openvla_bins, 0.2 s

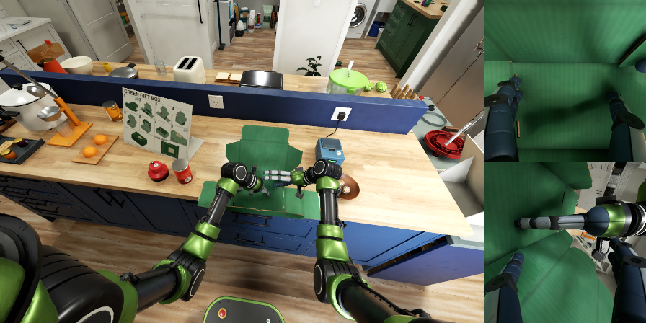R 128 81 852, -91 10 40, -41 -36 -84, 126, tips 0 -74 146, 12 74 147, -12 74 147. L 47 138 905, 3 39 92, 98 17 -11, 126, tips 0 75 146, 12 -74 147, -12 -74 147. Base. Head 8 50. Camera 1711, 0 -64 -77

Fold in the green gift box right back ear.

135 135 117 128 125 123 255 128 128 128 128 128 128 128 128 128 128 128 128 128 128 128 237 128 128 128 128 128 128 128 128 128 128 128 128 128 128
